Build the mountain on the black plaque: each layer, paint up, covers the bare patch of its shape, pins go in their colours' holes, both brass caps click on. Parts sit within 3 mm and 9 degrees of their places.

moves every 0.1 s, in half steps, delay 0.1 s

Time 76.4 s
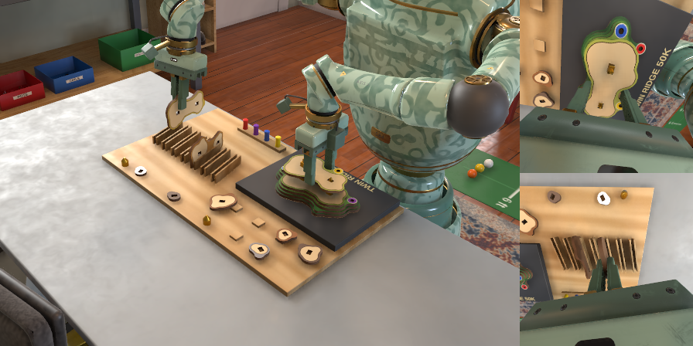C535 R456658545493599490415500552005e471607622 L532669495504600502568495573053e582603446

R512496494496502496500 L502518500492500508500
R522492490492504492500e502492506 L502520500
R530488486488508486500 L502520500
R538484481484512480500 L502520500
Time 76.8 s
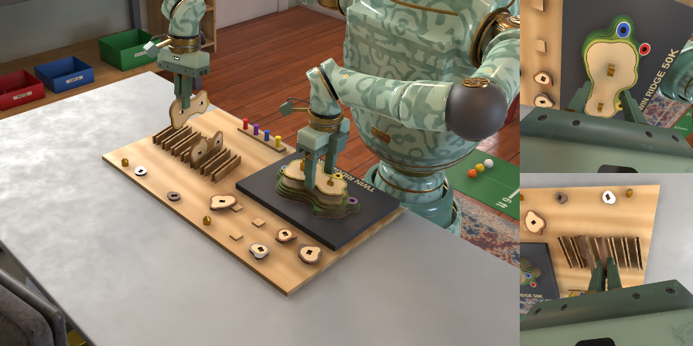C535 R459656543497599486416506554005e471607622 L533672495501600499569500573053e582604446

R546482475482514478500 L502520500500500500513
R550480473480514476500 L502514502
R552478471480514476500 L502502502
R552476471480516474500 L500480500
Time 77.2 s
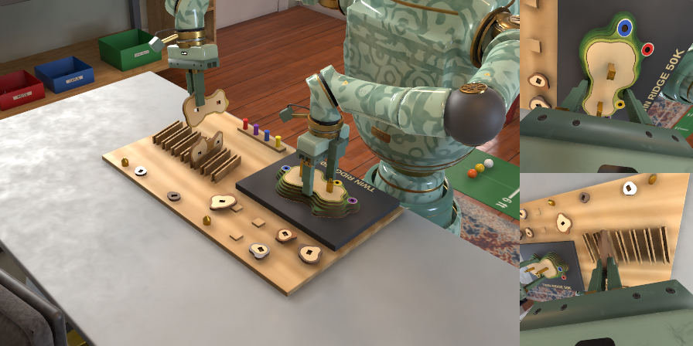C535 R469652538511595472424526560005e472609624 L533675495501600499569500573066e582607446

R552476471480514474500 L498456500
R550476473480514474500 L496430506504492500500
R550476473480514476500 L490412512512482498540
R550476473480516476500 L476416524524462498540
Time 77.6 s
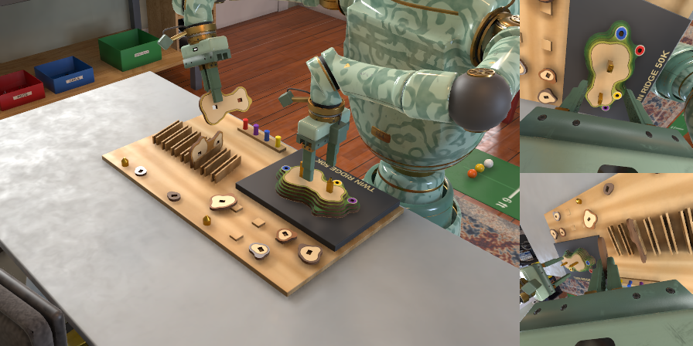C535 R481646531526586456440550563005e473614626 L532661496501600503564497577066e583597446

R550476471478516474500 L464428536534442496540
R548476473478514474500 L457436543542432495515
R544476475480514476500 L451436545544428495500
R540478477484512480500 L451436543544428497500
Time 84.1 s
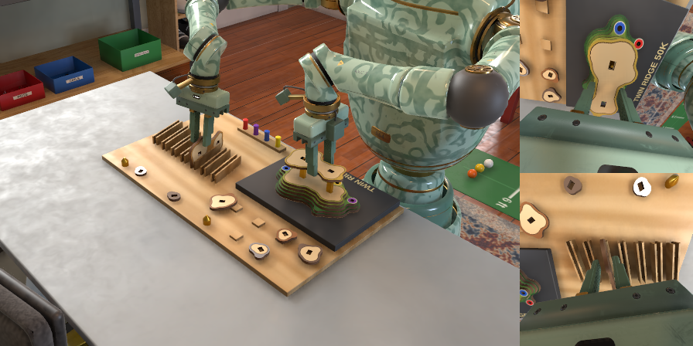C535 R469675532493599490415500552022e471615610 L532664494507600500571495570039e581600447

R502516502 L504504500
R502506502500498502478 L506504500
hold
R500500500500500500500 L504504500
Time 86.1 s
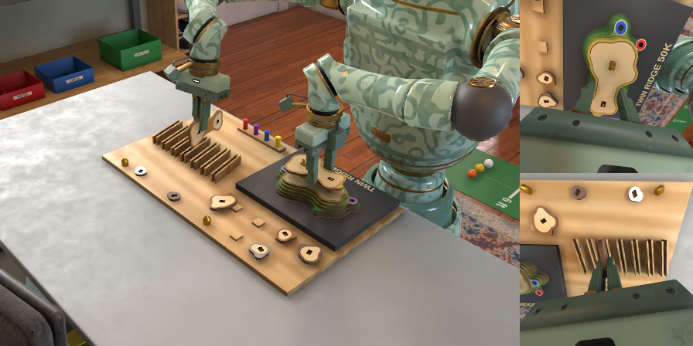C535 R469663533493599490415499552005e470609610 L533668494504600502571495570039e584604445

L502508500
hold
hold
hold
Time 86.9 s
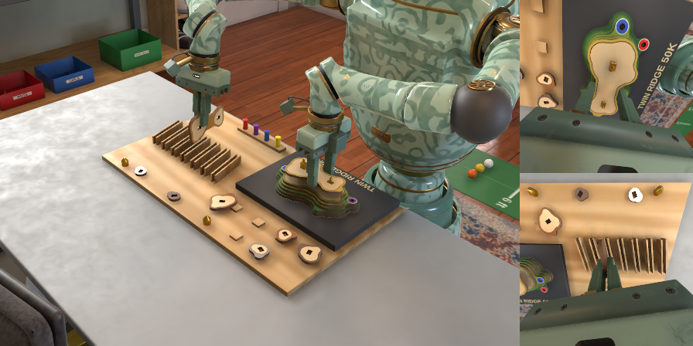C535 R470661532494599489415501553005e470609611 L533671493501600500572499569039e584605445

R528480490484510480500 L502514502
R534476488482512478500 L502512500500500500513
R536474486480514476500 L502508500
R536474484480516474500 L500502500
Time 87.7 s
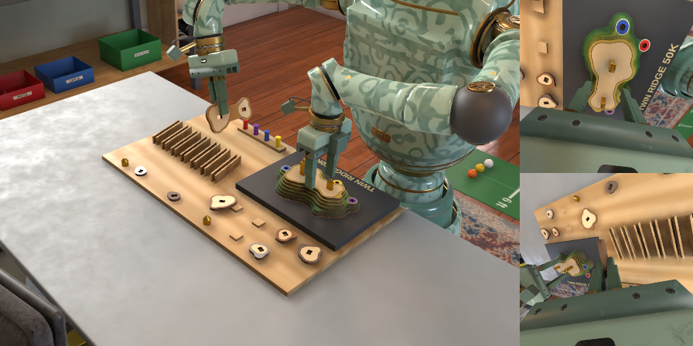C535 R482651527520591464432539562005e471614618 L533669494500600500572500570052e584604445

R534472486480516474500 L474420528526458496540
R534472486480514476500 L463430540536440494540
R532472484480514476500 L455436545540430495540
R532472486480514476500 L453438545542426495540
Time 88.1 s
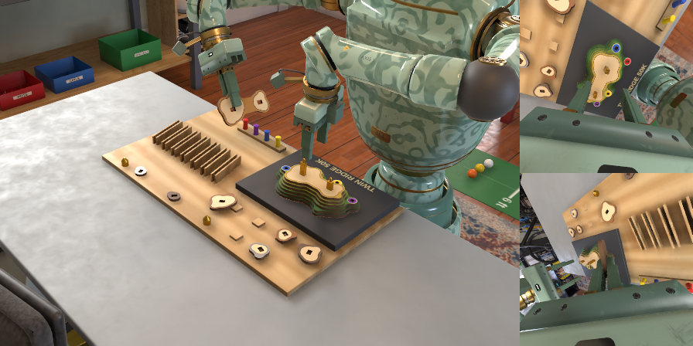C535 R490644524531579447450561561005e473620623 L526651500499598520543482588052e584594446

R528476488482512478500 L451438545544426495540
R524482490486510484500 L449436543544426495519
R516488494490508490500 L449436541544428495500
R510492498494504492500 L451438539542430497500
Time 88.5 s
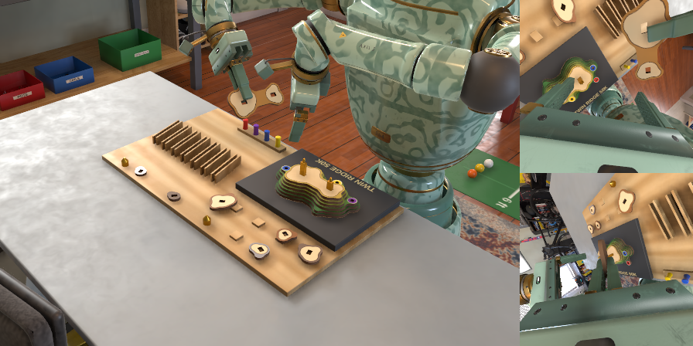C535 R496639521537567436465574557005e474623626 L516637510485588545493453588110e585592446

L460450531532444498500
L472466522522462498500
L486484512512480500500
hold
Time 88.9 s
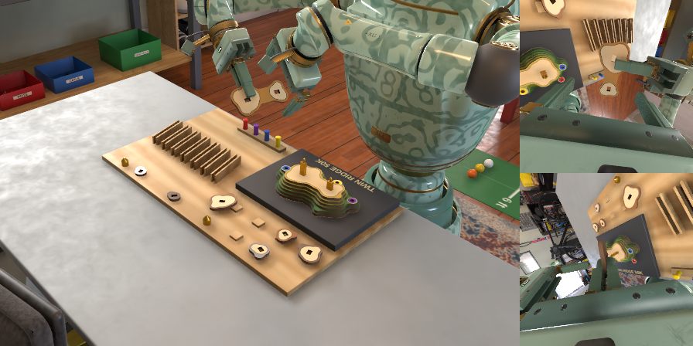C535 R497638521538565434468576556005e475624627 L508627515468578555463437568110e586589446

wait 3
L502502500500500500500
hold
L502504500
L502504500
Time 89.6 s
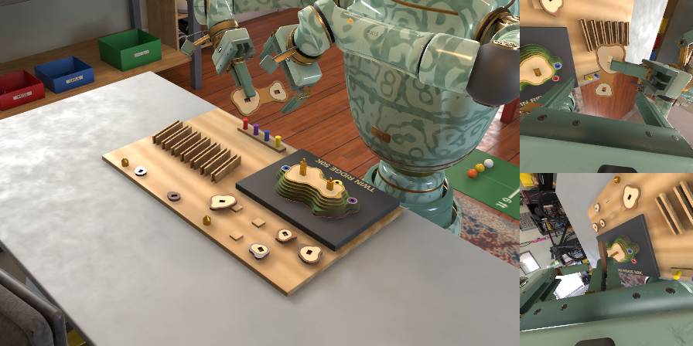C535 R497638521538565434467576557005e475624627 L508627515467577555462436567110e586590445

hold
hold
L494516510500500500460
L488532522500500500460e480500512
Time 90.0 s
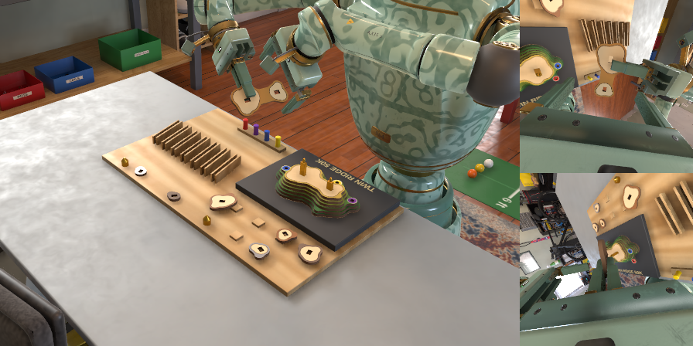C535 R497638521538565434467576557005e475624627 L508627515467577555462436567110e586590445

R500502500 L480546534502500500460
L477550538502498500479
L484542530
L492526518
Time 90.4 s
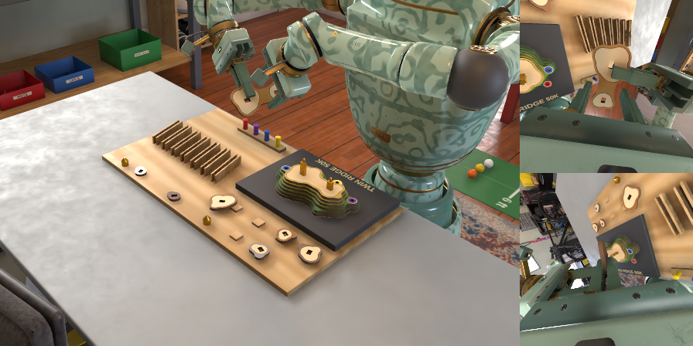C535 R496639521538565434468576557005e475624626 L503638523467577555461436566050e579594449

L498512508
hold
hold
L500500500500500500460
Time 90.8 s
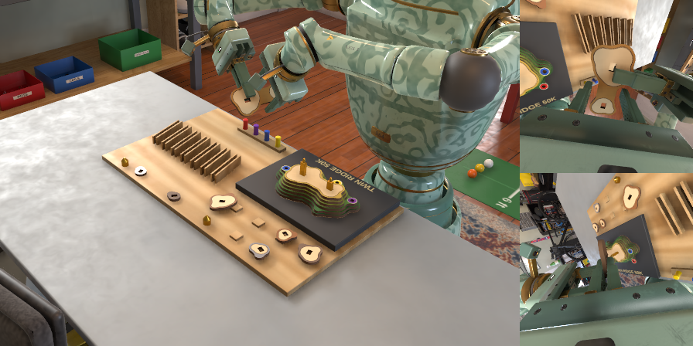C535 R497638521538565434467576557005e475624626 L503639523467577555461436566050e578594450

L500500500500500500460
L502502500500500500466
hold
hold
hold
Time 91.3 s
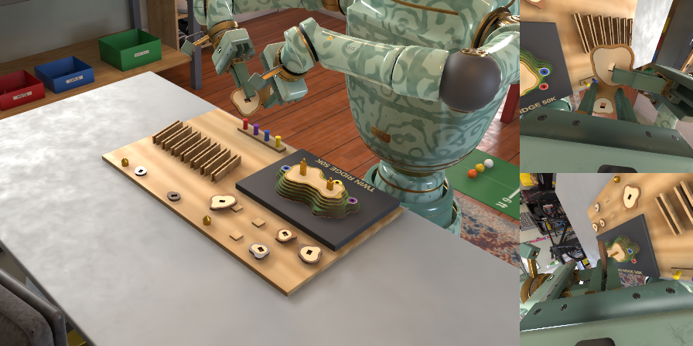C535 R497639521538565435467576557005e475624626 L503639523467576555462436566032e578594450

hold
hold
R502500500498502500517
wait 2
R500502502500500502500
R496494510 L502504498
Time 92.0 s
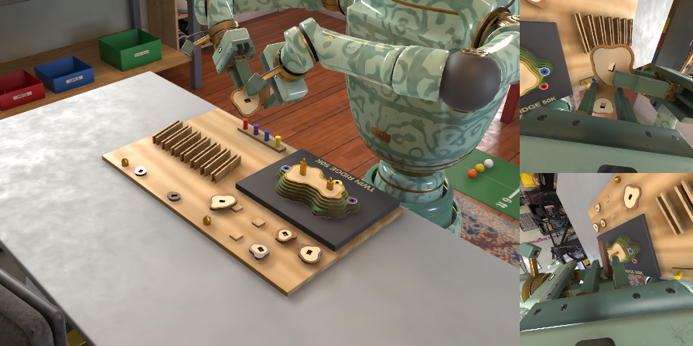C535 R497638521538565434468576556022e475624627 L503639523467577555461436566032e578594450

R488478524500500500500 L506508492
R475470544504496502500 L514516484496508500500
R465474564512490510500 L526524474488520502500
R461500571524482520500 L536528464480536502500
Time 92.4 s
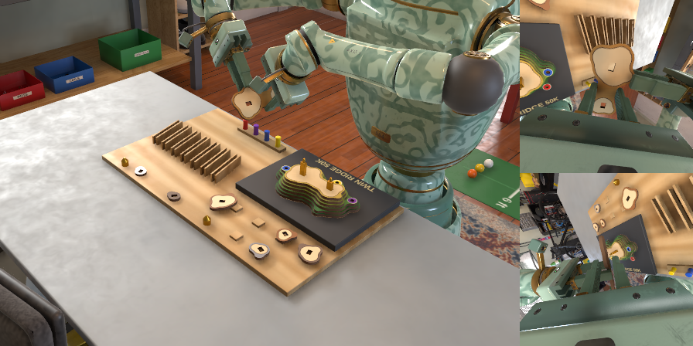C535 R494635526538566435467575557022e475621630 L504640522468577555463436567032e579595448

R463538572536474532500 L547530459470554502500
R463566568541468541500 L551530455464564502500
R463574566545466545500 L553530453462568501500
R463574566547466545500 L553528453462570501500
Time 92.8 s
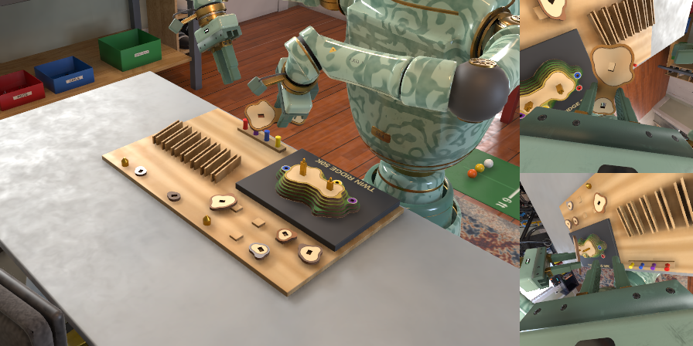C535 R486640540531585457443553563022e475614633 L513646513485587548491451586032e581597447

R461572565547466547500 L553526453462570501500
R463562558541470541500 L551526453462568501500
R473546546532478530500 L551526451462568501500
R484528528520486520500 L545528453464564502500
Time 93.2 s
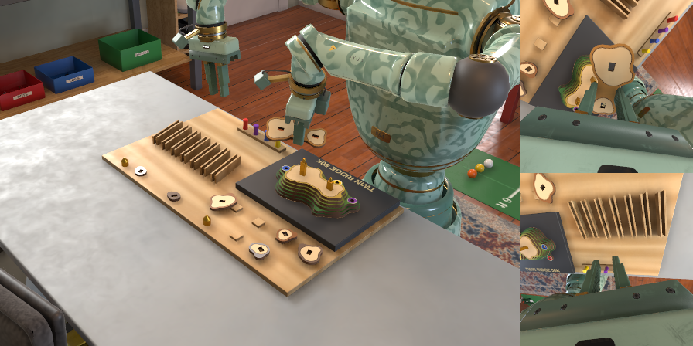C535 R478654553508599491419512557022e473609630 L524651503502596526536475590032e581595447

L539534459468556502500
L528538470476542502500
L514536484488522502500
L506526494496508500500
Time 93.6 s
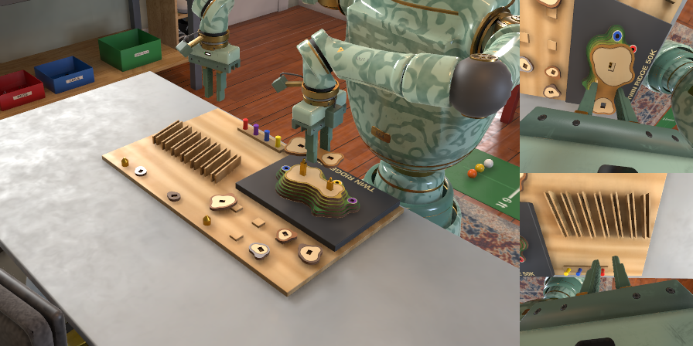C535 R476657557500600500415500552022e473608628 L531658495507600502569494572032e582596447

hold
hold
L500502502
hold
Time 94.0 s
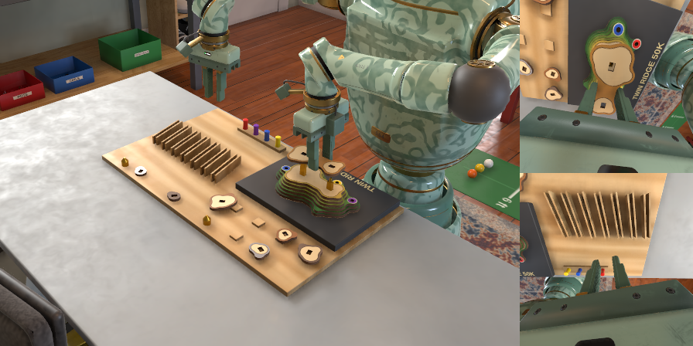C535 R476657557500600500415500552022e473608628 L532661494507600500572495570032e582598447

hold
L502512500
L502520500
L500520500
L500514502
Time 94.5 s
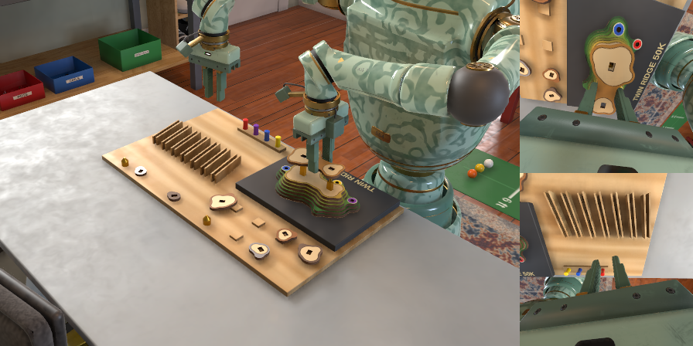C535 R476657557500600500415500552022e473608628 L532663494507600500572495570032e582599447

R500502502 L502508502
L504506500
hold
R502502500 L504504500
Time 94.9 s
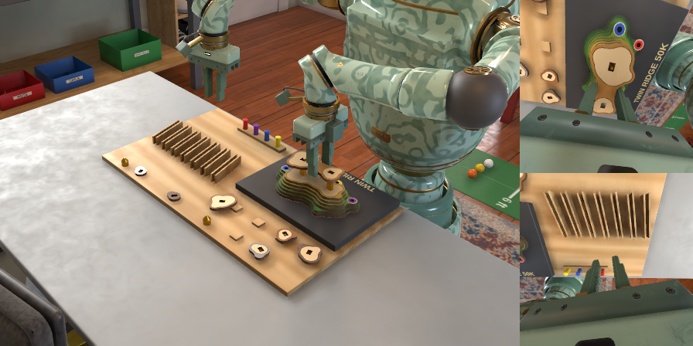C535 R475657557500600500415500552022e473608629 L532665494507600500572495570032e581600447

L504502500
L504502500
L502504500
L500506500
hold
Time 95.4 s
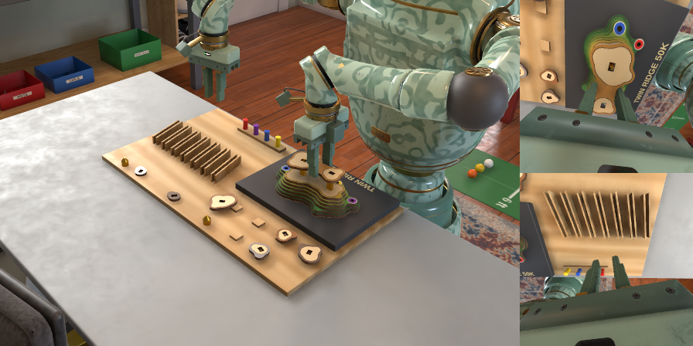C535 R476657557500600500415500552022e473608629 L532665494507600500572495570032e582601446

hold
hold
L502508500504502504500
L502514500508502506500
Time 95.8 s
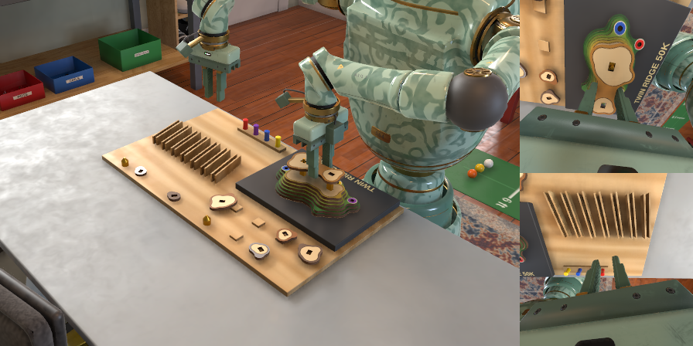C535 R476657557500600500415500552022e473608628 L532666494507600500572495570032e582601447

L500514500
L500512500
hold
L502506500
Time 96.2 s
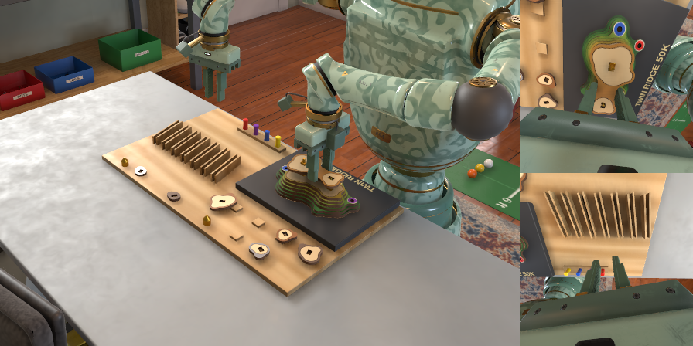C535 R476657557500600500415500552022e473608628 L532668494505600504572494569032e584604445

L502504500500498502500
L502504502500496502500
L502504500500498500500
L502506500
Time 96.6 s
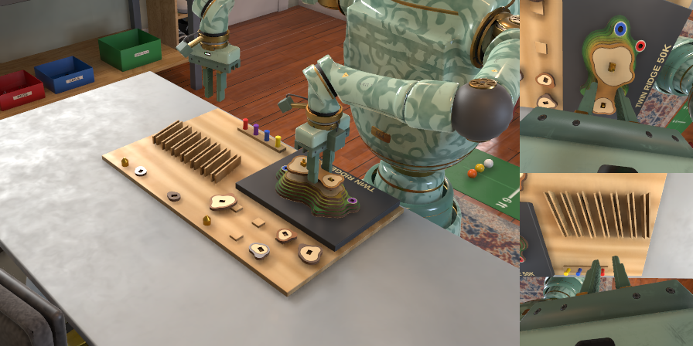C535 R476657557500600500415500552022e473608628 L532669494504600503571495570032e584604445

L502508500
hold
hold
hold
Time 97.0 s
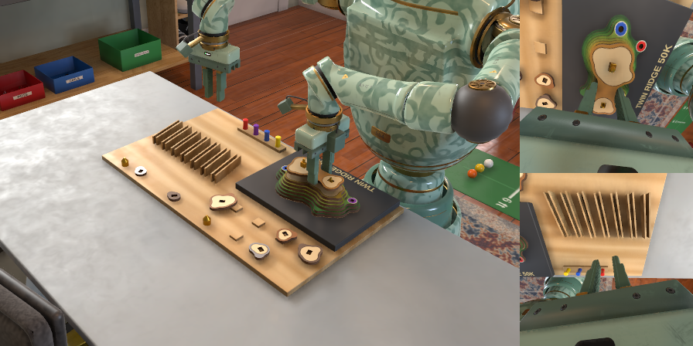C535 R476657557500600500415500552022e473608628 L532669494504600504572495570032e584605445

L502510500496502502500
L502518500492502506500
L502516500
L502512500498500502513
hold
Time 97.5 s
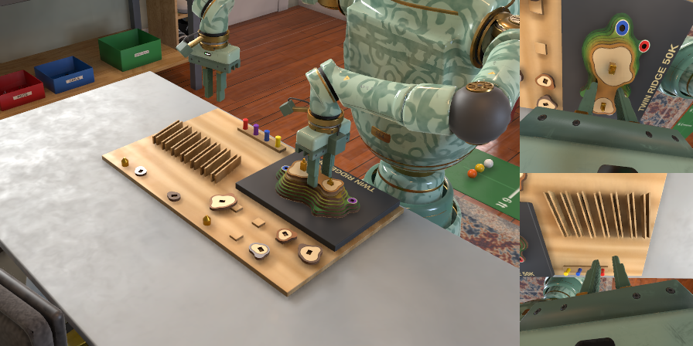C535 R476657557500600500415500552022e473608628 L532672494501600500572499569032e584606445

hold
hold
L500498502
L500478500
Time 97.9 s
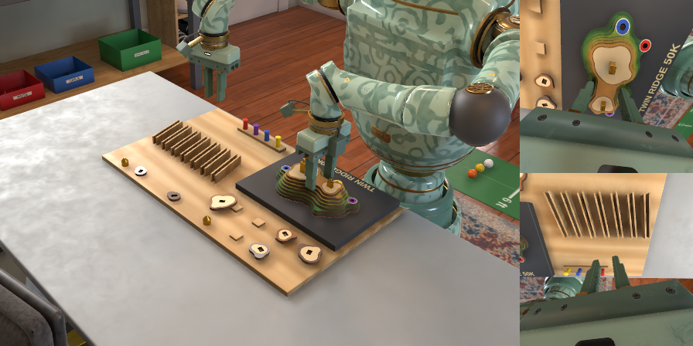C535 R476657557500600500415500552022e473608628 L533672494501600500572499569045e584606445

L498456496500500500509
L486444480500498500500
L473450458498496500500
L455488431500494500500
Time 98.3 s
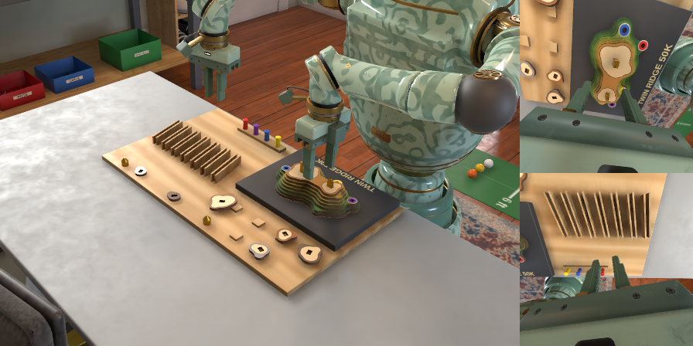C535 R476657557500600500415500552022e473608628 L531663491501600500571499570054e584601445

L443530411500492502500
L437558403498490502500
L441562407498490502500
L457554431
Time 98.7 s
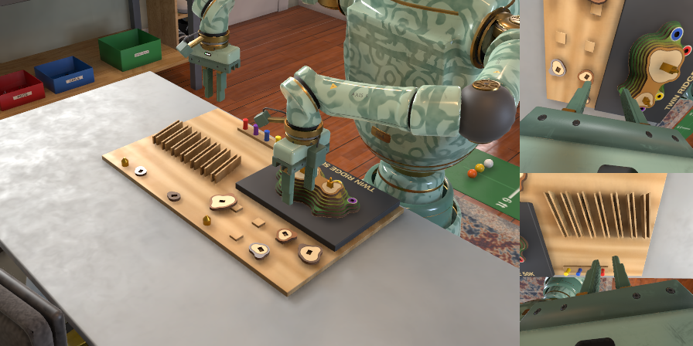C535 R476657557500600500415500552022e473608628 L519668473501600500567499574054e585605444

L475538458498496502500
L488522482
hold
hold
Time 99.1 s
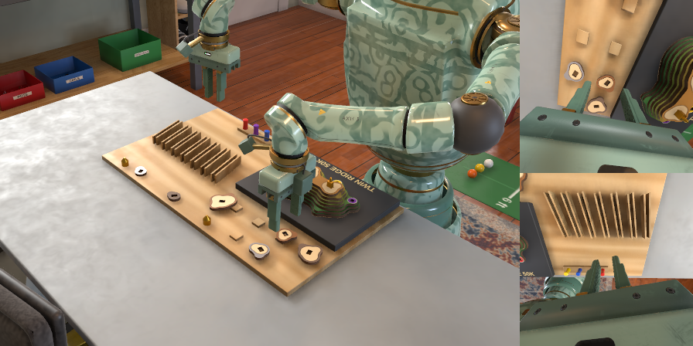C535 R476657557500600500415500552022e473608628 L514675465501600500565500576054e583611446

hold
L502510500
L500520500
L500534500
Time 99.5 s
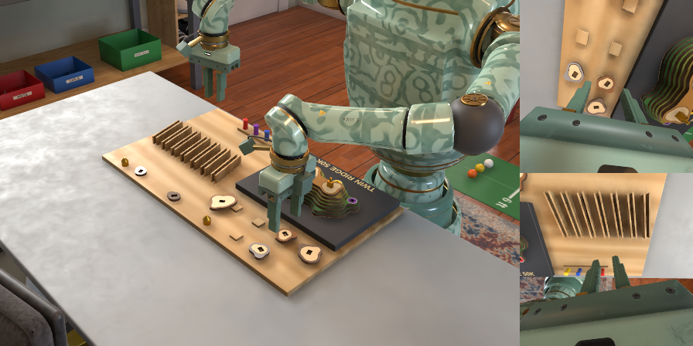C535 R476657557500600500415500552022e473608628 L514676465500600500565500576054e583611446

L500542500
L500536500
L500526502
L500514500
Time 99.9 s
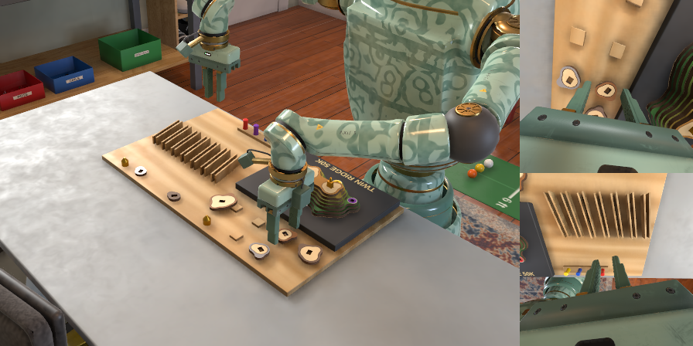C535 R476657557500600500415500552022e473608628 L514683465500600500565500576054e582616447

L502506500500500500460
L502502500500500500460
L500500500500500500460
L500502500500500500490
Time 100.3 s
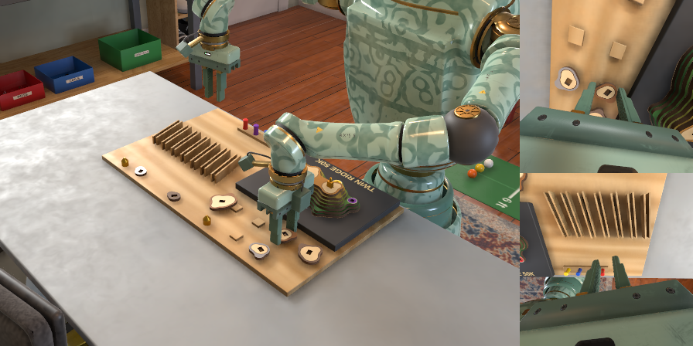C535 R476657557500600500415500552022e473608628 L514684465500600499565500576038e582616447

L500498502500500500490
L504484504500498500490
L510466510500496502500
L528444526502488502500
L545430545502480504500
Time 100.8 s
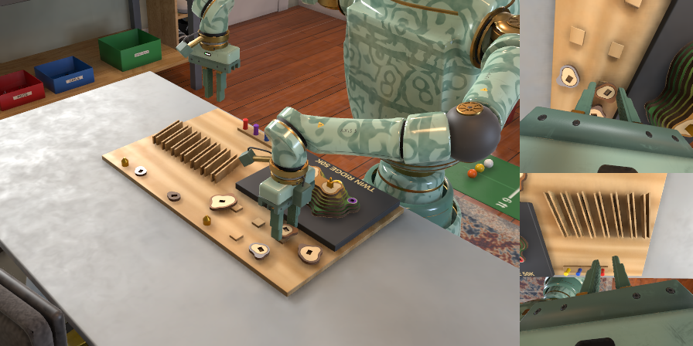C535 R476657557500600500415500552022e473608628 L515681466500600499564501577038e583614446

L561426559502474504500
L569434569502472504500
L573454571502470504500
L569478569502470504500
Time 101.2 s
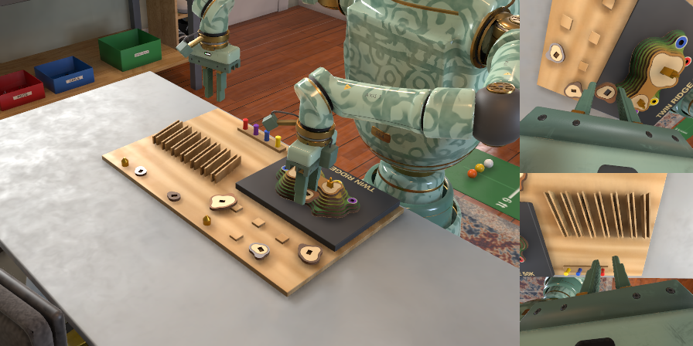C535 R476657557500600500415500552022e473608628 L526666477496600500550503586038e590603442

L551498551502478502500
L532510530502486502500
L514510514
L506506506
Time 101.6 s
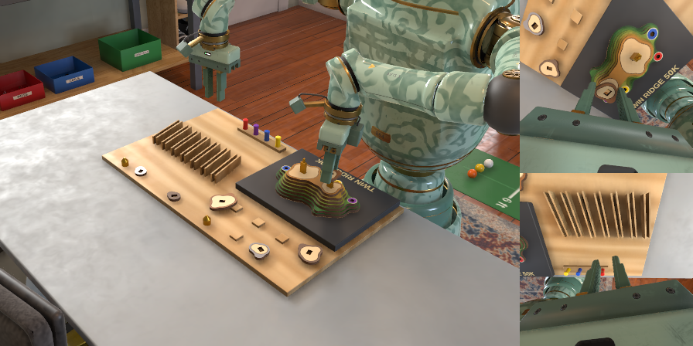C535 R476657557500600500415500552022e473608629 L536664488493600499535503593038e593599441

hold
hold
L500502500
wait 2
L498502500
hold
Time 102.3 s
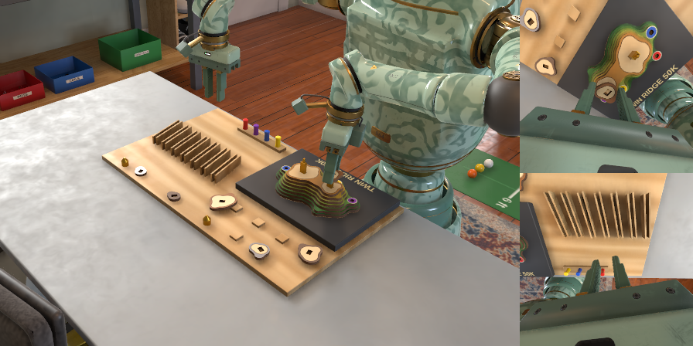C535 R476657557500600500415500552022e473608628 L537664488493600499535503594038e593599440

hold
hold
L502504502500500498500
L504508502498500498500
L504512500
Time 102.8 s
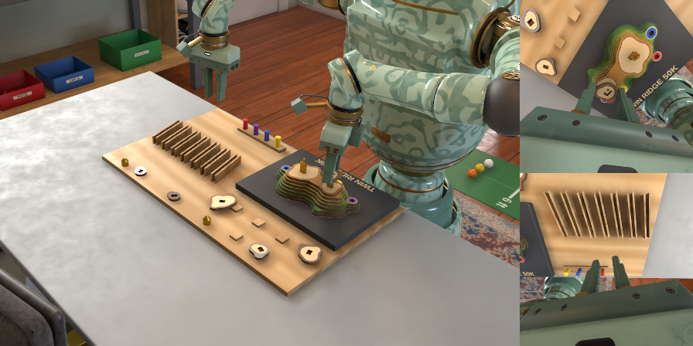C535 R476657557500600500415500552022e473608628 L537664488493600500535503594038e593599441

L502516500
L502516500
L500512500
L500508500
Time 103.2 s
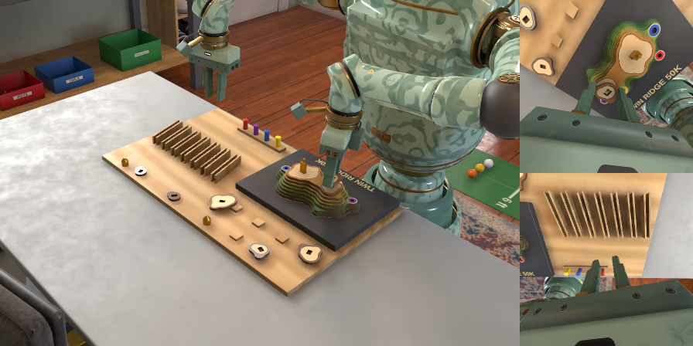C535 R476657557500600500415500552022e473608628 L537667488494600499535503594038e592601441

L500506502
L498504502
hold
L498502502
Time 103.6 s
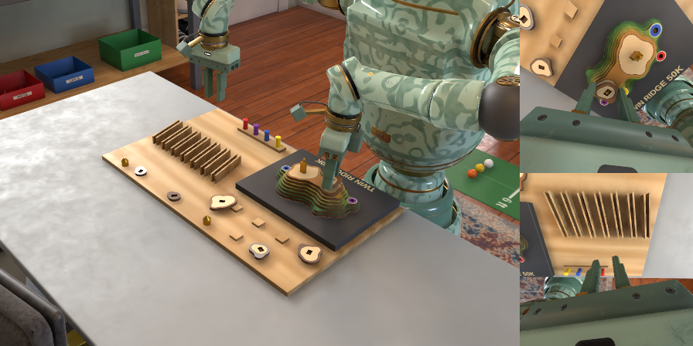C535 R476657557500600500415500552022e473608628 L537668488494600499535504594038e592601441

L498504502
L500504500
L502506500
hold
